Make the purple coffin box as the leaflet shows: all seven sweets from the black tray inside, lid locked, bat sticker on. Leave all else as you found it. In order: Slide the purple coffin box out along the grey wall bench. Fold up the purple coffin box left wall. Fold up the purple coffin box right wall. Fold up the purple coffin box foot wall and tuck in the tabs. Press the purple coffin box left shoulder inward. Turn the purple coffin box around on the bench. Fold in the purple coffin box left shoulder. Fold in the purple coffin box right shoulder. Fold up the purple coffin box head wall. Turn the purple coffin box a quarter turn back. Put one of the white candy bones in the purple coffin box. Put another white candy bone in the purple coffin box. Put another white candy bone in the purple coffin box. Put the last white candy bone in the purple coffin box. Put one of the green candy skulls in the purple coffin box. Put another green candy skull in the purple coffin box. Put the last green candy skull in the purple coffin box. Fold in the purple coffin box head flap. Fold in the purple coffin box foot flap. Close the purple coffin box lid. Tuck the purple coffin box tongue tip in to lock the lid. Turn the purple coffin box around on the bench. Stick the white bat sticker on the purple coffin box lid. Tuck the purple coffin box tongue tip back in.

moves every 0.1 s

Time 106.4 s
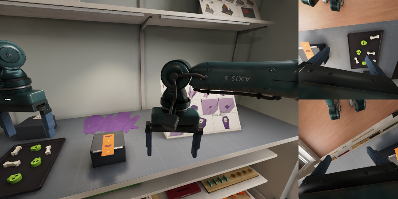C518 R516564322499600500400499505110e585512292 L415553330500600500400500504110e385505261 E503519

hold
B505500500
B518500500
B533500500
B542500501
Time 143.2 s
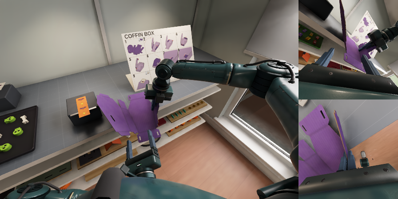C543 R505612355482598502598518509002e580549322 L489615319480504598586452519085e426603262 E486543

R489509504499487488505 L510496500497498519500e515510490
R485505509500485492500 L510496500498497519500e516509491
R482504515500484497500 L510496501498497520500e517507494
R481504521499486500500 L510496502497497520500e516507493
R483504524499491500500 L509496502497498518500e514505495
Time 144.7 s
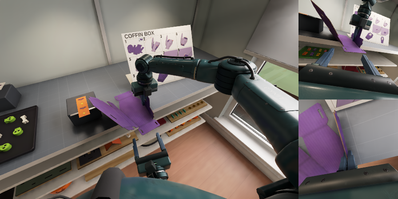C543 R493614365495600498591505540001e558549326 L495619321472500596596500528085e437608255 E486543

L488512515500499500500
L487504518500499500500
L491494513
L496487505
L498484502
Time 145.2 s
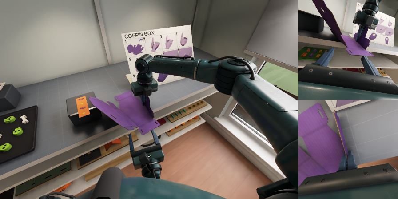C543 R493614365495600498591506541001e559549326 L490619327471500596596500529085e435607257 E486543

L496484504
L493485506
L492488508500501500500
L494493507500506500500
L497497506500512500500e475490505
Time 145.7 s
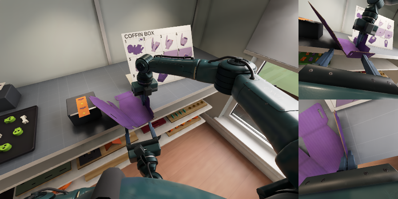C543 R493614365495600497591506540001e558549326 L487612330474501597597500526085e429605259 E486543

L499500505501515500500e471488505
L500501505501516500500
L500500505500516500500
L500500505500514500465
L502500503500509500500
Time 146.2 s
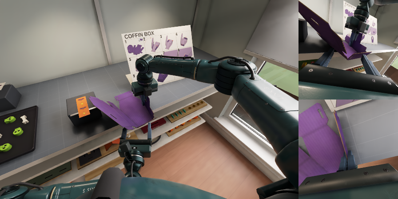C543 R494615365495600498591506540001e558549326 L487612333500500600600500500085e414599261 E486543

L504500501
L506500499
L506500499
R500502500 L506500499
L505500500
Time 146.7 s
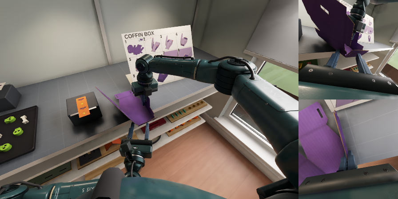C543 R494615366495600498591506540001e558549326 L489612333505500600600500495050e415599261 E486543

L502499501
L499498503
L498498503
hold
hold
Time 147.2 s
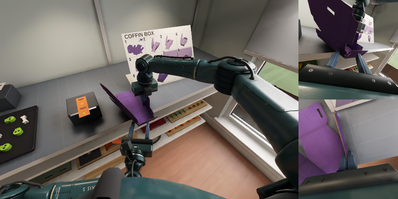C543 R494615366495600498591506540001e558549326 L489612334505500600600500495050e415599262 E486543

hold
L500501502
L499501504
L498500505
L496499506
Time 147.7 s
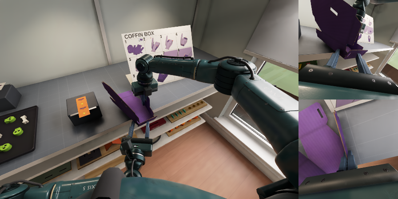C543 R494615366495600498591506540001e558549326 L489612334505500600600500495050e415598262 E486543

L494498507
L492498507
L491499508
L491499509
L492499509
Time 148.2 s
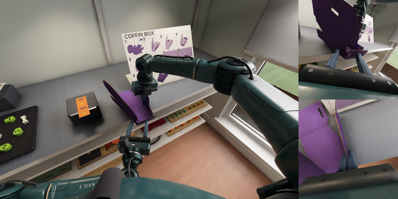C543 R493615367494600498592506538001e558549326 L488612335507500600600500493051e413597262 E486543

hold
hold
hold
L497500502
L500502499
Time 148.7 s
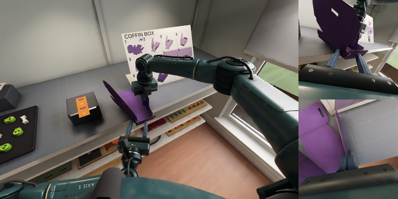C543 R493615366495600498592506538001e558549326 L488612335507500600600501493051e413597262 E486543

L501502499
hold
hold
hold
R500502498498499503500 L499500503
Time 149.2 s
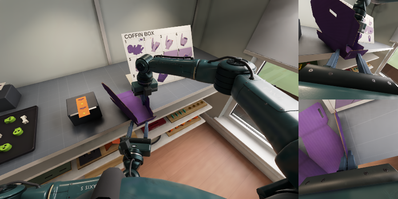C543 R493615366494600498592506539001e558549326 L488612335506500600600501494050e414598261 E486543

R501502498497499505500 L501501503
R501502498498499504500 L501502504
L501502504
L498501506
R500502497499499500500 L496499507
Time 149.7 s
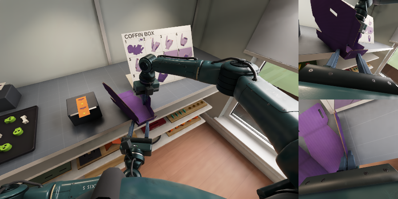C543 R494615366489599496591511539001e560550326 L489613335506500600600500494050e415598262 E486543

L493499508
L491498509
L490499510
R500502495 L490499511
L491499511
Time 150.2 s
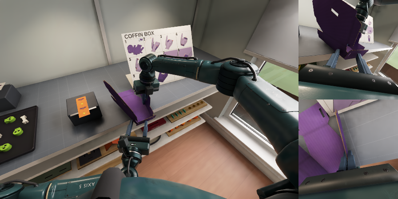C543 R494615367489599497592511538002e560550325 L487613336508500600600500492051e413597262 E486543

hold
hold
hold
L495499506e503499504
L497499503e504500504
L499500500
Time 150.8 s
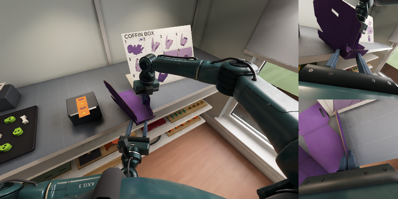C543 R494614367489599496592512538001e560550325 L487612336508500600600500492051e413597262 E486543

L499500499
hold
L498500501
L498500502
hold
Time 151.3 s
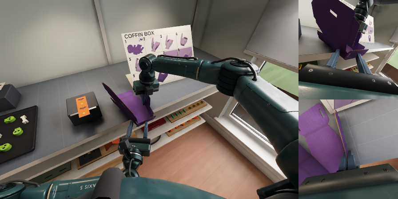C543 R494614366489599496592512538001e560550325 L488613335506500600600501494051e414598262 E486543

hold
R501502498498498505500 L499500503
R502502498496498510500 L500500504
R502502498496498508500 L501500504
L500500505
